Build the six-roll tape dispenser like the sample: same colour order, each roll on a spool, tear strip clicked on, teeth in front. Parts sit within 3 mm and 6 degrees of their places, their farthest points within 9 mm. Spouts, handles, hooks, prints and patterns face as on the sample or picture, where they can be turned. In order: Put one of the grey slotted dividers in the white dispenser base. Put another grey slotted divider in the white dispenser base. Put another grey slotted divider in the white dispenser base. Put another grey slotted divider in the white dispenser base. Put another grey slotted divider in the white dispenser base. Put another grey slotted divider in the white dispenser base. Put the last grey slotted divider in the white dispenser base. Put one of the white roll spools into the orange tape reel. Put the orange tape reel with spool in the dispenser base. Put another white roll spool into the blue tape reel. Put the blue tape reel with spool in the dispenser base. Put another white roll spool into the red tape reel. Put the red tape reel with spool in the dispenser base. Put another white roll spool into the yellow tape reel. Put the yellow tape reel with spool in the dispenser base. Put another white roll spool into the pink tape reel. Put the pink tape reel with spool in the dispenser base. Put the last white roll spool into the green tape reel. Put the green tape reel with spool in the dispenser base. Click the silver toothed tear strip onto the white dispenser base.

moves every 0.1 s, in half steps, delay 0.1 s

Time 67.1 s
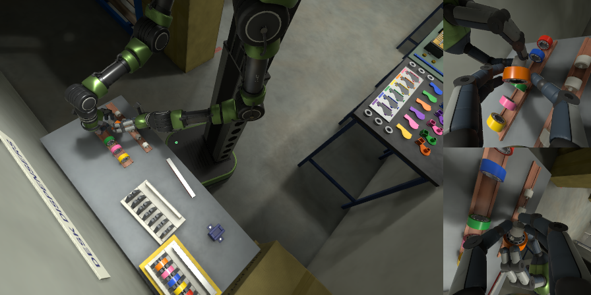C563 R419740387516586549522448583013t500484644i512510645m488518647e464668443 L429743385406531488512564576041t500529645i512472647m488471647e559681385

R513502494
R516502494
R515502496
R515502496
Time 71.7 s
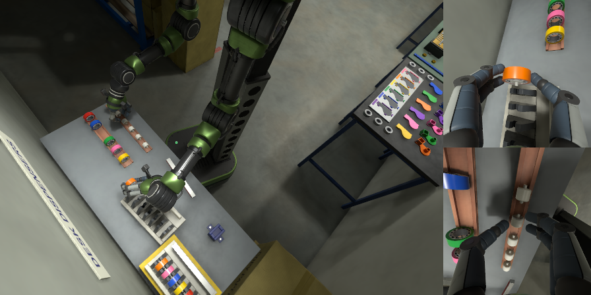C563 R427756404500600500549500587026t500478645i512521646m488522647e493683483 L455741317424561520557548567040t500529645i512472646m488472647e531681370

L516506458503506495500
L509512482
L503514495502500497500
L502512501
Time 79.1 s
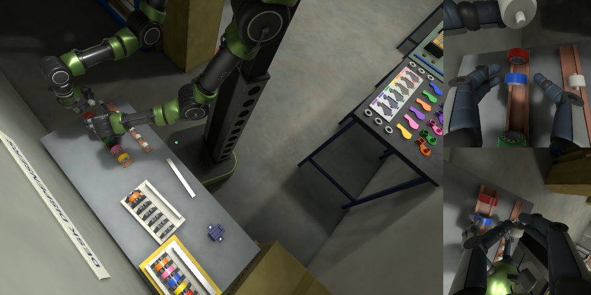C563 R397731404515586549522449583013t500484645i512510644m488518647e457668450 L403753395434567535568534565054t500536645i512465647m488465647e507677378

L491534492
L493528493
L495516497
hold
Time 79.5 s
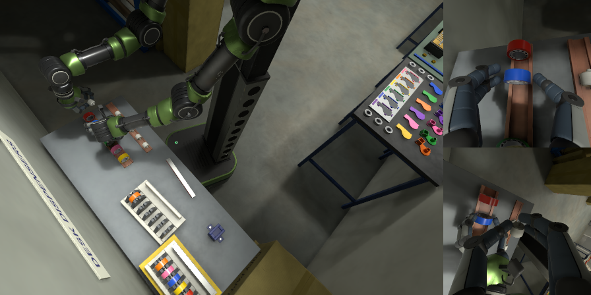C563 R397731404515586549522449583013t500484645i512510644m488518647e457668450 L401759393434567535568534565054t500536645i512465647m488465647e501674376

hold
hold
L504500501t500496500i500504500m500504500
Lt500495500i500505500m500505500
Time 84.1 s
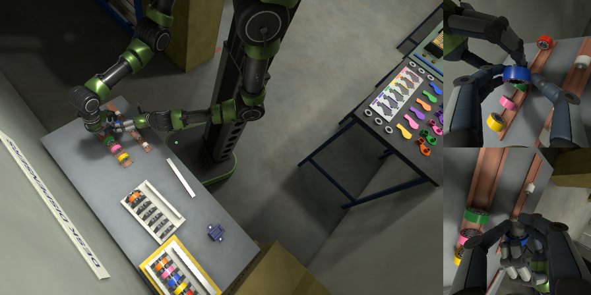C563 R422741386517586549520448583014t500483645i512510644m488518646e465668443 L430743385406531488511565576041t500530645i512472646m488472646e559681385

hold
R502498501t500503499m500495498 Lt500487497i500510498m500511498
Rt500501500m500499500 L499496502t500485496i500512497m500512497
R502496501t500498500i500502500m500501500
Rt500497500i500503500m500503500 Lm500512497
Rt500496500i500505500m500504500
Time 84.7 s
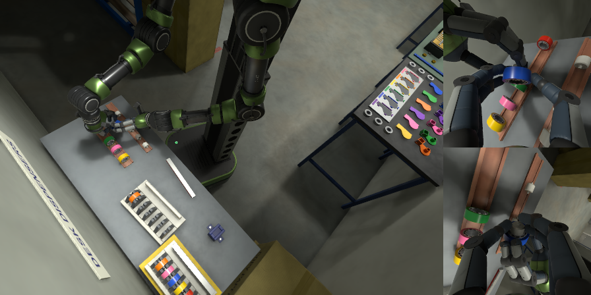C563 R422741385517586549520449583015t500483646i512511644m488519647e465668443 L429743385406531488511565576040t500529645i512472646m488472646e559681385

R501500503t500496500
R494498506t500496500m500503500 L501498503499500497500
R487496508m500502500 L501498503497500493500
R478498507m500501500 L501496503496500488500
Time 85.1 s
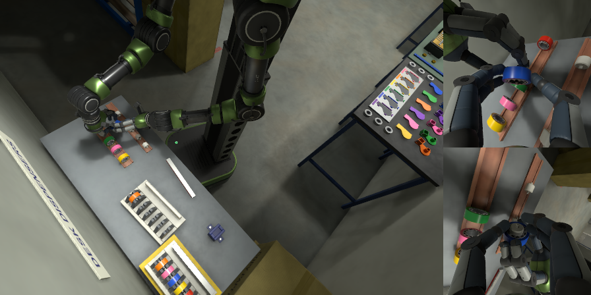C563 R422741386517586549520448583023t500479645i512515644m488522647e465668443 L429743385406531488512565576040t500529645i512472646m488472646e559681385

R473502504i500503501m500499500 L501496503494500484500
R473510494i500505502 L501498503493500481500
R477516484 L501498503492500480500
R486518481i500504501m500499500 L501498503492500480500
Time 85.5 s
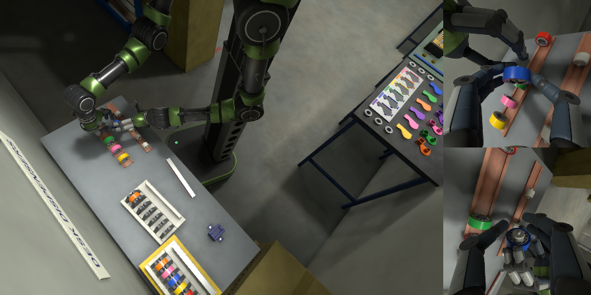C563 R418741386518586549520448583026t500477645i512518645m488522647e462666441 L429742385409539487517566574040t500529645i512472646m488472646e559681384

R497514483 L500496500492500483500
R508510488 L500496500493500486500
R512504493 L502496501494500487500
R512502496 L501496503497500491500
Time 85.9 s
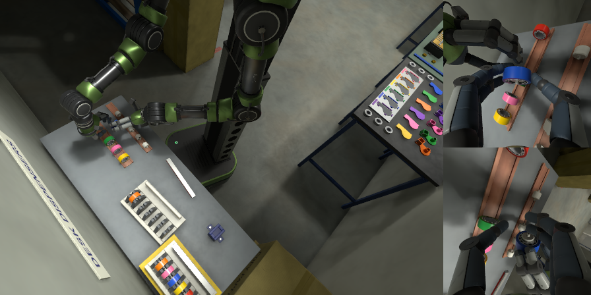C563 R416744383518585549520448583027t500477645i512521646m488522647e459662437 L429742385413548485524567570040t500529645i512472646m488472646e557681384

R511500498 L501498503497500493500
hold
R503500502 L503500502
R494500506 L512500496
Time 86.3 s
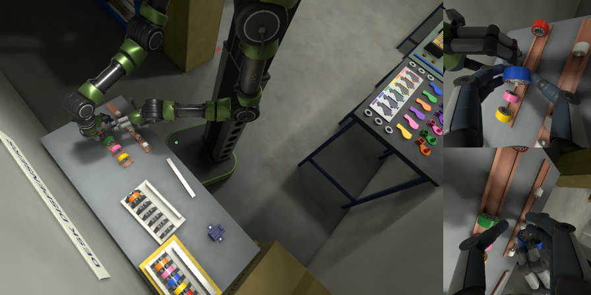C563 R418745382517586549520448583027t500477645i512521646m488522647e460663437 L429742385416551484528567569040t500529645i512472646m488472646e555681383

R483500511 L523498484500502500500
R477502523494502501500 L535494454503506499500
R477506538488506504500 L544488423506508499500
R488514554480510508500 L550486396507512497500
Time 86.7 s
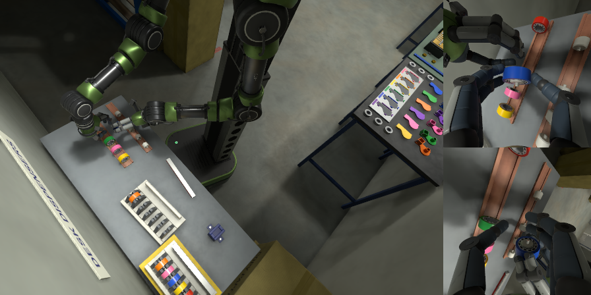C563 R416745383517586548520449584027t500477645i512521646m488522647e459663437 L432742382416552485529566569040t500529645i512472646m488472646e558681385

R501520568472514513500 L555486385508514496500
R511524577468516515500 L557486379508514496500
R514524579466518516500 L558488377509514497500
R516524578466518516500 L559492376509514494500
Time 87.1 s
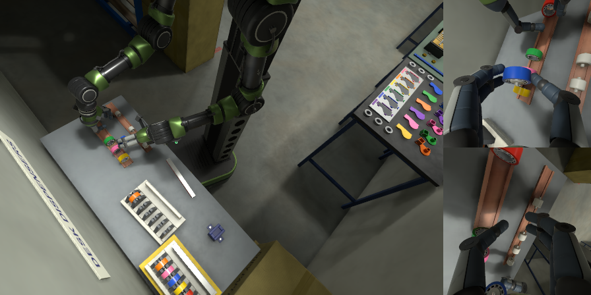C563 R414749393515593534529463588027t500477645i512521646m488522647e468674454 L441740363416554495536562570040t500529645i512472646m488472646e557681392

R514524577467518517500 L558492373509514494500
R514524577469518518500 L558494373507514493500
R514522572471518519500 L558494373507514493500
R513518559476514515500 L558496373507514493500
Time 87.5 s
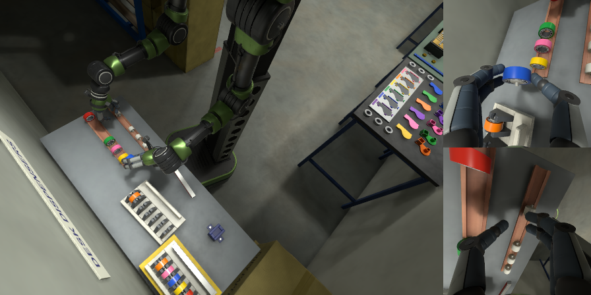C563 R417753406508599513542485590027t500477645i512521646m488522647e482681473 L451739341418556506544557569040t500529645i512472646m488472646e545682390

R510514543482510512500 L558496373507514493500
R505508525 L558498373507514493500
L555502373508514491500
L552506383507514493500
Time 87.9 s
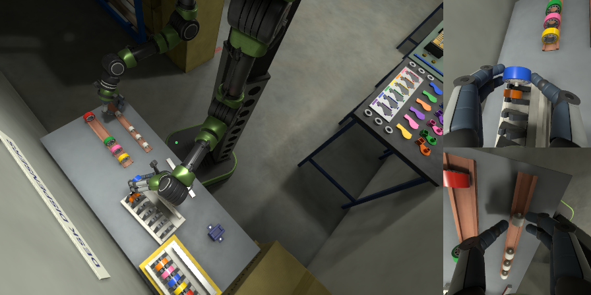C563 R418756414501600500549500587027t500477645i512521646m488522647e492683483 L461738319420558515551553568040t500529645i512472646m488472646e535682375

L546510398506512492500
L534514427504510493500
L522516457504506493500
L511518481504502493500
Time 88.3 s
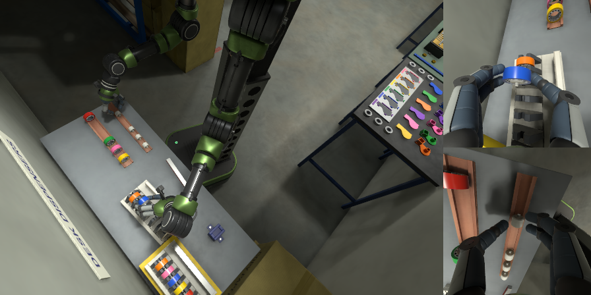C563 R418756414500600500549500587027t500477645i512521646m488522647e493683483 L469740301424560524559548566040t500529645i512472646m488472646e529678355

L503516495503500495500
L502512501
L501504503499500497500
L501500503
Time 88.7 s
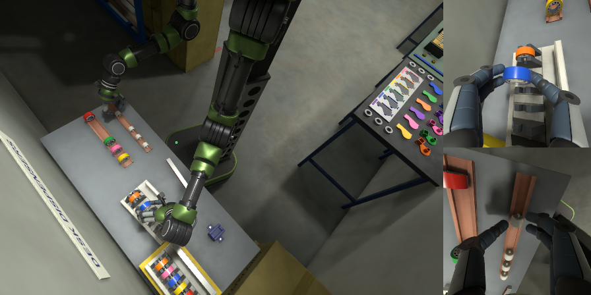C563 R418756414500600500549500587027t500477645i512521646m488522647e493683483 L470743298426562527561544566040t500529645i512472646m488472646e528676350

hold
hold
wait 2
R499506504 L501502503502498501500
R497514505500502500500 L502504501
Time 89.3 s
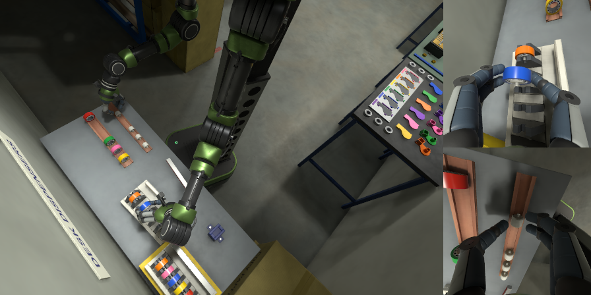C563 R418756414500600500549500587027t500477645i512521646m488522647e493683483 L470744298427562526561544566040t500529645i512472646m488472646e528676350

R497522505 L502508501502498501500
R499524504 L502512501503498499500
R501524503 L501518503505500496500
R501520503 L501524503507500493500
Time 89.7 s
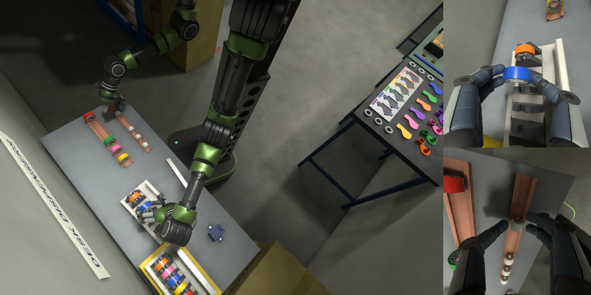C563 R418759415500600500549500587027t500477645i512521646m488522647e492683482 L470745298426562526560543567040t500529645i512472646m488472646e528676349

L499528502512500489500
L500530500513500487500
L502526501511500491500
R503500502 L503520502
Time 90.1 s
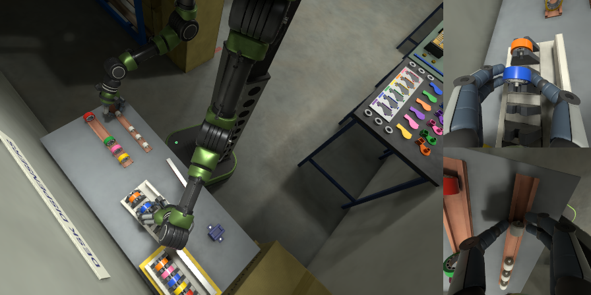C563 R417762415500600500550500587027t500477645i512521646m488522647e491683482 L470750298429564530562535570040t500529645i512472646m488472646e525673343

L502510504
hold
hold
L501498503
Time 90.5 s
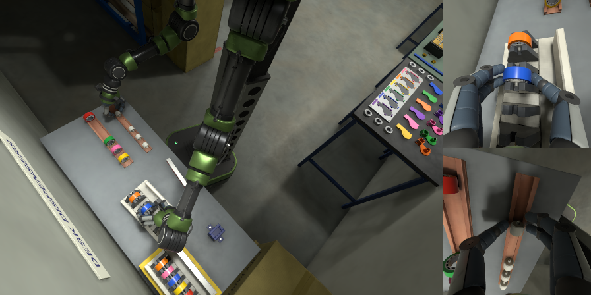C563 R418762415500600500549500587027t500477645i512521646m488522647e492683482 L470753298431565532563532571040t500529645i512472646m488472646e524671340

hold
R499500502t500504500i500496500m500496500 Lt500489498i500509499m500510498
Rt500505500m500495500 Lt500496499i500503499m500503499
R501502503t500505500i500496500m500495500 L503494502t500501500i500499500m500499500
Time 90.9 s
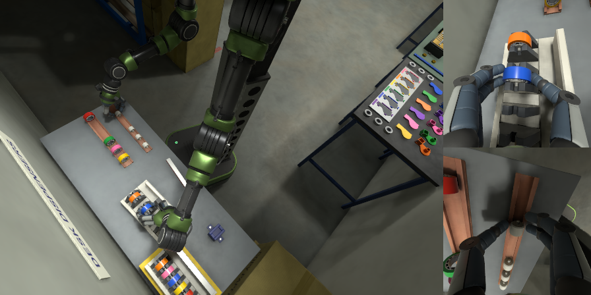C563 R418762415500600500549500587026t500478645i512521646m488521647e491683482 L470753298431565532563532571040t500529645i512472646m488472646e524671340

Rt500505500i500495500m500495500 L505482503496500502500t500502500i500498500m500498500
Rt500501500m500499500 L510470507492500504500t500503500i500497500m500497500
Rt500501500i500500499m500498500 L507458514486500510500t500504500i500496500m500496500
Rt500504498i500499499m500496498 L502452526484500513500t500505500i500495500m500495500
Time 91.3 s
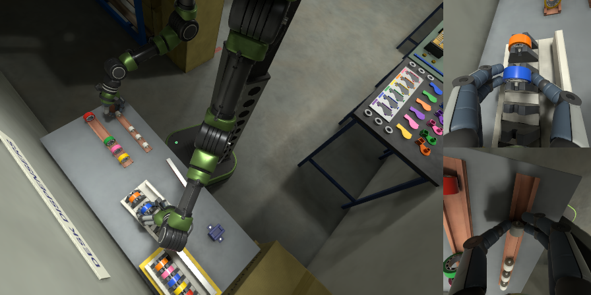C563 R418762415500600500550500587018t500482646i512515646m488518647e491683482 L471751298430565531563534570045t500532645i512470646m488470647e525673343

Rt500508497i500497499m500493498 L477460552488500511500t500503500i500496500
R501498503t500509497i500496499m500492497 L451472578
R501490503i500496499 L430484598499502502500t500501501
R499482504 L422488607503502499500m500499500
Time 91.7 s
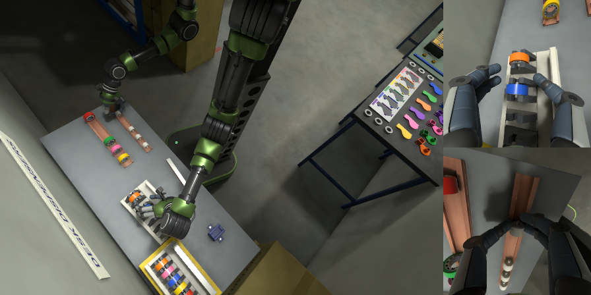C563 R418762415500600500550500587015t500483645i512513645m488518647e491683482 L468744305427563526560543567053t500536645i512466646m488465646e529678356

R492474509500502500500m500490497 L421490611503504499500
R482470517500504500500 L421490611503502499500
R460466531502508497500i500499500 L421492611503502499500
R435460543504512493500 L421492611503502499500
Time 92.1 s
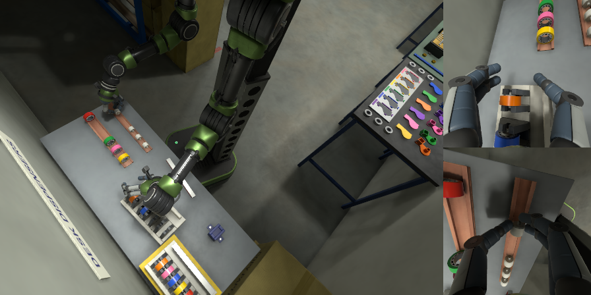C563 R416759416500600500550499586013t500485645i512511645m488518647e492683482 L454743324428563528562542567055t500537646i512465646m488465646e529681368

R413456551511514491500 L420492613502502497500
R400452553516512487500 L419494612502502497500
R397448554521506483500 L417494610
R400444553526502479500 L420496610503502499500
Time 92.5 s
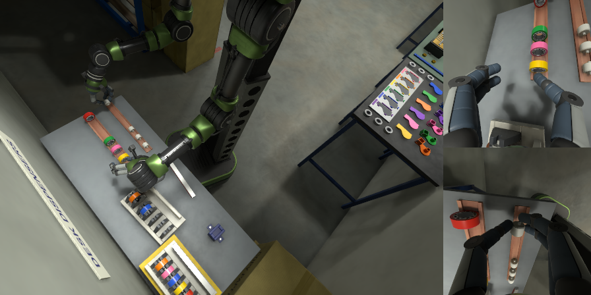C563 R403752424506600505556492582013t500485645i512510645m488518647e484682478 L440742343429564529563540566055t500537646i512465646m488465646e529682374

R412440545530496477500 L421498611503504499500
R426434532534490474500 L421498611
R441430509535486476500 L420500610503502499500
R451428484534482477500 L421502608503502499500
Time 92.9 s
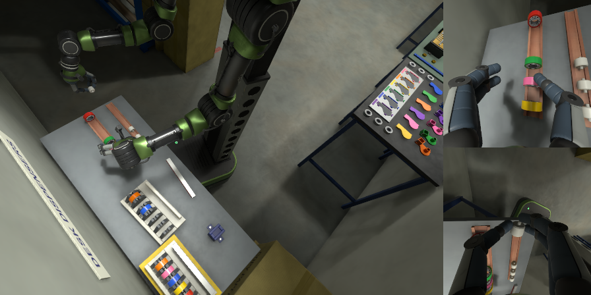C563 R387742432519596522553471580013t500485645i512510645m488518647e464677470 L425741363430565531565538566055t500537646i512465646m488465646e527682376

R464430450529476481500 L419506607504502498500
R475434418523472487500 L419508607
R492446394517472492500 L419512607501502498500
R504460382510474499500 L422518607501502498500
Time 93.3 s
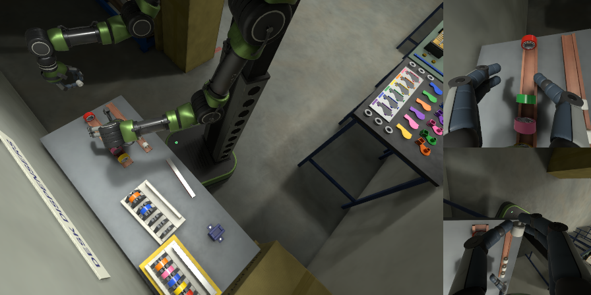C563 R380730426526587542537451579013t500485645i512510645m488518647e448666458 L411742382432565532566536566055t500537646i512465646m488465646e519680377

R515474383503476502500 L429530599501504498500
R520482393499480504500t500506498m500488496 L438540586
R519490417498484503500 L455540564501502498500
R513494444498490503500 L471532541
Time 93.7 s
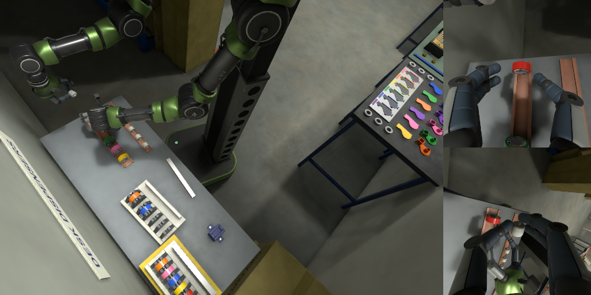C563 R380724406519585549525447581013t500485645i512510645m488518647e443658445 L398747399433566534567535565055t500537646i512465646m488465646e505676379

R510498471 L487518520
hold
L501500503
hold
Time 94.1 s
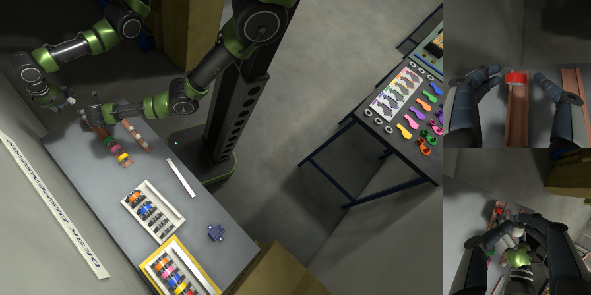C563 R382724399516585550522448582013t500485645i512510645m488518647e443655441 L394752405434566534568534565055t500537646i512465646m488465646e499674380

hold
hold
hold
hold
R502496501
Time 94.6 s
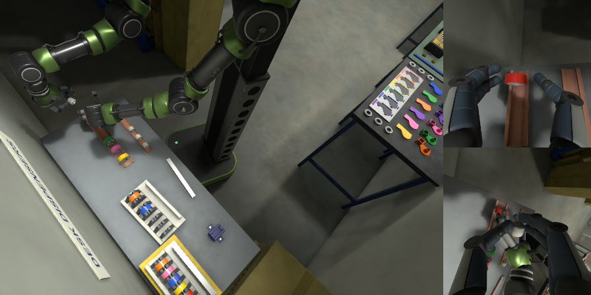C563 R382724399516585549522448583013t500485645i512510645m488518647e443655441 L394752405434566534568534565055t500537646i512465646m488465646e499674380

hold
hold
hold
L498508499
L495518497
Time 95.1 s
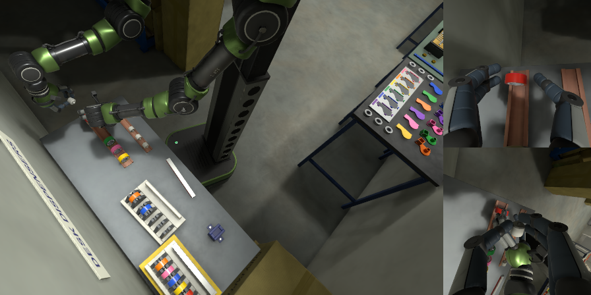C563 R382724399516585549522448583013t500485645i512510645m488518647e443655441 L394752405434566534568534565055t500537646i512465646m488465646e499674380

L494528494
L493534493
L493532493
L494526494
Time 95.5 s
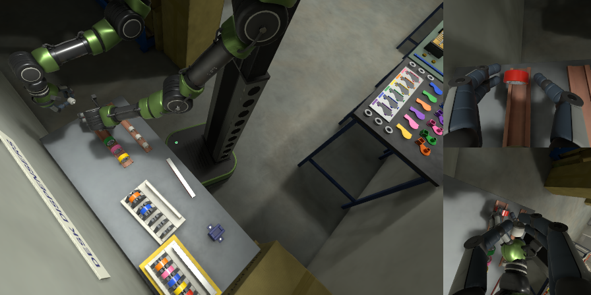C563 R382724399516585549522448583013t500485645i512510645m488518647e443655441 L393757404433566534568534565055t500537646i512465646m488465646e494671379

L498516496
L501506498
hold
hold
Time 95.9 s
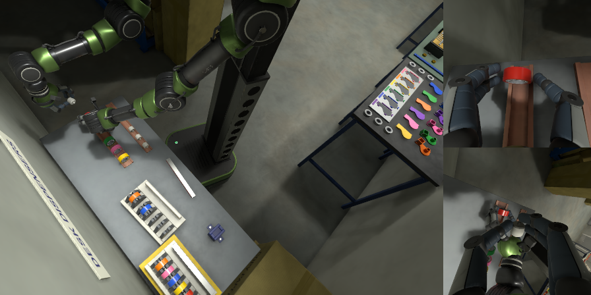C563 R382724399516585549522448583013t500485645i512510645m488518647e443655441 L392760403433566534568534565055t500537646i512465646m488465646e488668379

hold
hold
hold
Rt500505499m500488496 L504496501
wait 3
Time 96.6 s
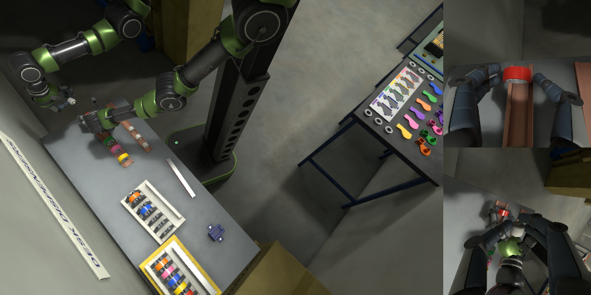C563 R382724399516585549522448583013t500484645i512510645m488518647e443655441 L392760403434566534568534565055t500537646i512465646m488465646e489668379

Rt500507498i500499500 Lt500495500i500504500m500504500
L502500501i500505500m500505500
Lt500495500m500505500
Lt500494500i500505500m500505500
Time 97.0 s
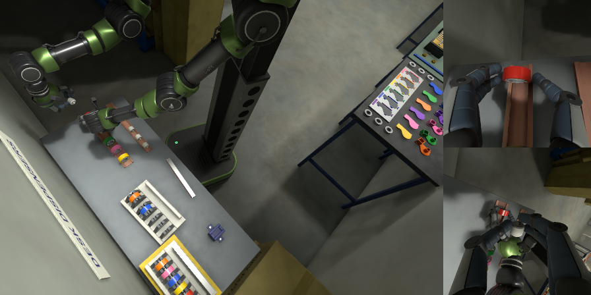C563 R382724399516585549522448583013t500484646i512510645m488517647e443655441 L392760403434566534568534565049t500534646i512468647m488467647e488668379

Lt500494500i500505500m500505500
L504496501t500499500i500505500m500505500
L504488501t500497499i500502500m500502500
R504498501 L506478499t500493498i500504499m500504499
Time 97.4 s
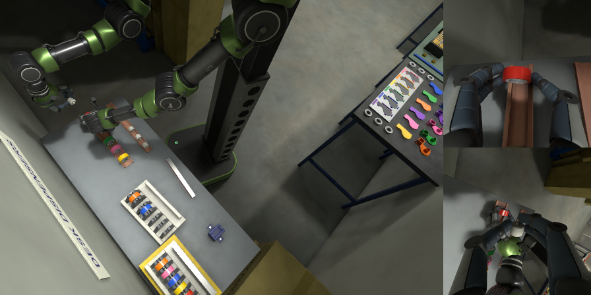C563 R382724399516585549522448583013t500484646i512509645m488517647e443655441 L392760403433566534568534565042t500531646i512471647m488471647e488668379

R513502499 L522472493499496504500t500489497i500505499m500505499
R527508496 L543472483498488513500i500506498m500506498
R551520488 L574474472496480521500t500490498i500507498m500507498
R573528481 L592472463496474528500m500508498
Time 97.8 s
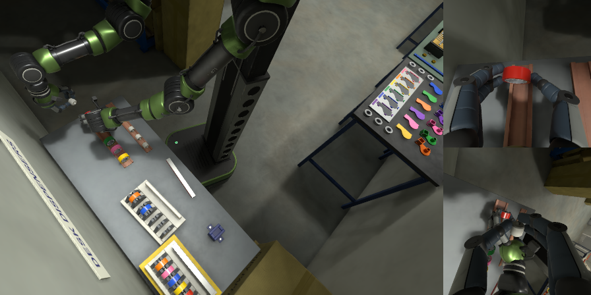C563 R383725398516585549522448583013t500484646i512509645m488517647e444656441 L394757401431565532565536566041t500529645i512471647m488471647e498673379

R593538476 L605470457493470532500t500491498
R604544471 L608470457493468532500
R609548469 L606470456489466531500
R605548472 L605472454489466531500
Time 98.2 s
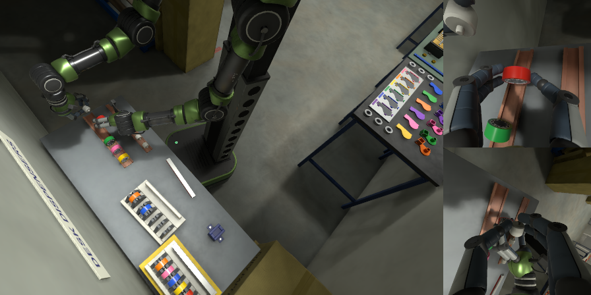C563 R398731394516585549522448583013t500484646i512509645m488517647e453662442 L411752394417553518547548574041t500529645i512471646m488471646e529682382

R592540474498500499500 L604474456487468530500
R574532479 L596474461486470529500
R556522484 L567474472487476523500
R539514488 L532476488491482518500
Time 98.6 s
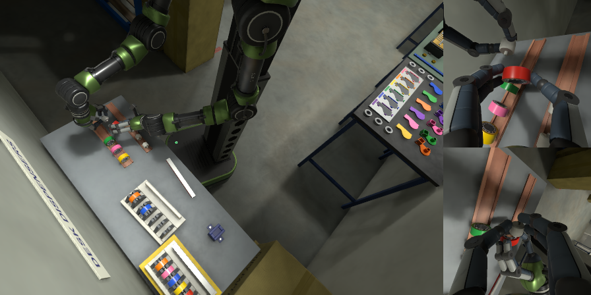C563 R414738389516586549522448583013t500484646i512509645m488517647e462667443 L428747386408539497523560577041t500529645i512471646m488471646e555681385

R523506494 L499480502
L482486509497494505500
R502500501 L482492509
hold
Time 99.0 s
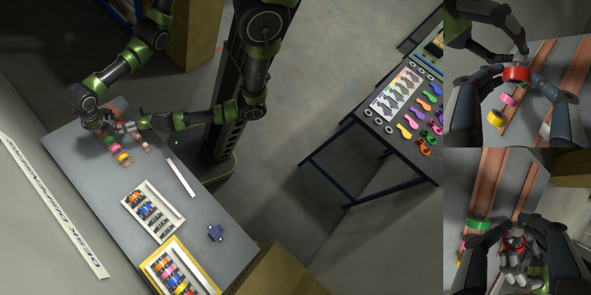C563 R419740387516586549522448583013t500484646i512509645m488517647e464668443 L431743384406531488512564576041t500529645i512471646m488471646e560680385

L499498504
hold
hold
hold
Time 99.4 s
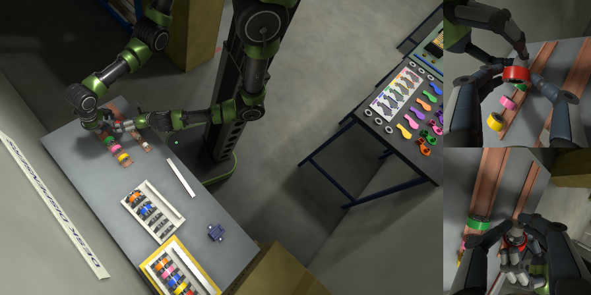C563 R419740387516586549522448583013t500484646i512509645m488517647e464668443 L430743385406531487511564576041t500529645i512471646m488471646e560680385

hold
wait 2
L501500503
L499500502
hold
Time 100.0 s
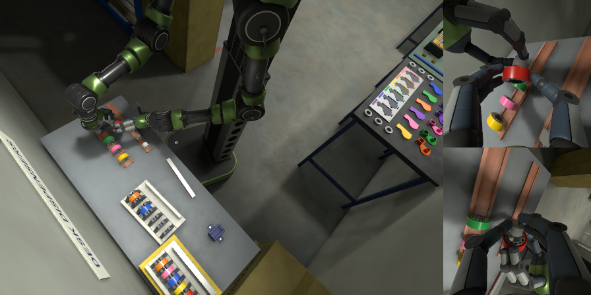C563 R419740387516586549522448583013t500484646i512509645m488517647e464668443 L430743385406531488511564576041t500529645i512471646m488471646e560680385

hold
hold
R506498499499498497500
R512498496 L502500501
R516500494499496497500
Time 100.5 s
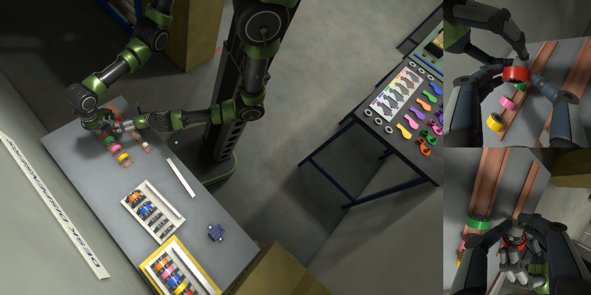C563 R419740387517586549521448583013t500484646i512509645m488517647e464668443 L429743385406531488511564576041t500529645i512471646m488471646e559681385

R516502494499498497500
R516502494
R515502496
R511500498
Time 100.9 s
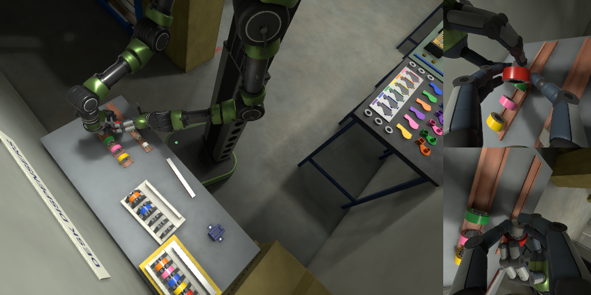C563 R422741385517585549520448583013t500484646i512509645m488517647e465668442 L429743385406531488511564576041t500529645i512471646m488471646e559681385

hold
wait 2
Rt500504499m500494498 L499498502t500487497i500511498m500511498
R503496502t500499500m500499500 L499496502t500485496i500513497m500513497
Rt500498500i500502500m500502500
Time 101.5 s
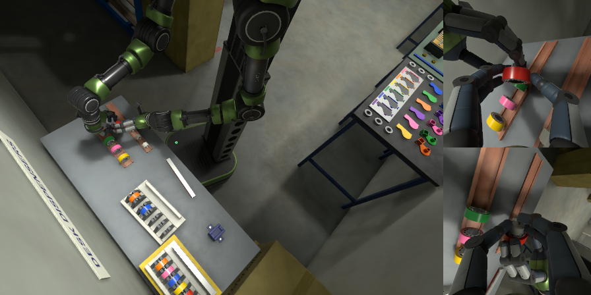C563 R423741385517585549520448583013t500483646i512509645m488517647e465668442 L430743385406531488511564576040t500529645i512471646m488471646e560681385

Rt500497500i500503500m500503500
Rt500497500i500505500m500504500
R501498503t500495500i500508501m500505500
R494498506i500508502m500505500 L499498502499500497500
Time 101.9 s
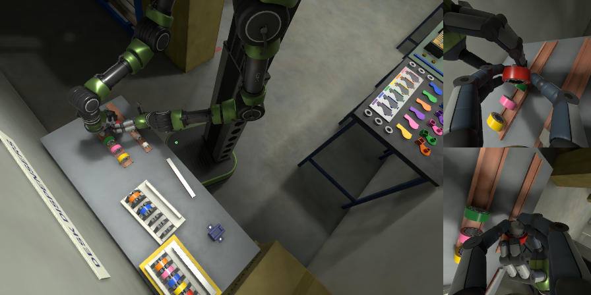C563 R423740385517585549520448583018t500481646i512512645m488520647e465668442 L430743384406531488511564576040t500529645i512472646m488471646e560681385

R486496507t500496500 L499498502497500493500
R478498507i500504501m500500499 L499496504495502489500
R473502504m500498500 L501496503493502486500
R473512494t500501500i500502500 L501496503493500481500
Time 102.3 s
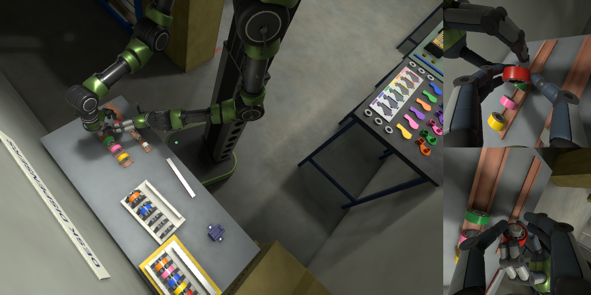C563 R421740386518585549520448583028t500476646i512519646m488524647e464668442 L429743385407534487513565575040t500529645i512472646m488471646e559681385

R477516484 L502496501492500480500
R486518481m500499500 L501496503492500480500
R497516483 L501498503491500482500
R507510490 L499496502492500483500
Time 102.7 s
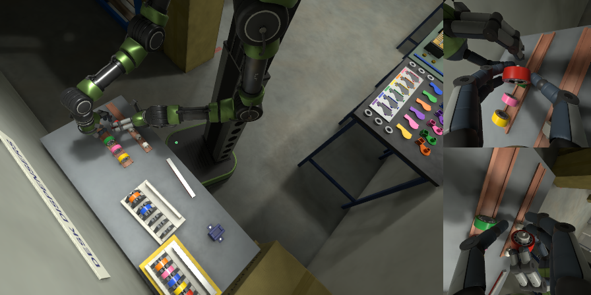C563 R416743384518585549519448583027t500477646i512521646m488522647e460663438 L429743385411543486521566572040t500529645i512472646m488471646e558681384

R512506493 L502496501494498487500
R512502496 L502496501497498491500
R511500498 L502498504497500493500
L501500503
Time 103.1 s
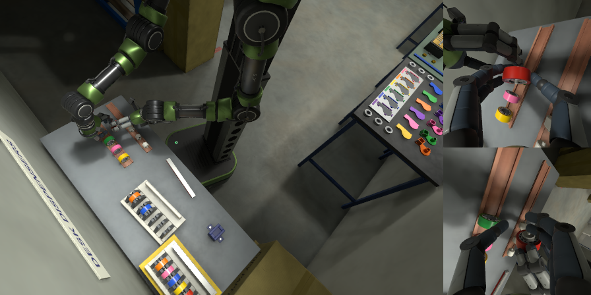C563 R418745382517585549519448583027t500477646i512521646m488522647e460662436 L429742385415550484526567569040t500529645i512472646m488471646e556681383

L502500501
R494500506 L509500494
R483500511 L517496482
R474500514 L512488453503504499500
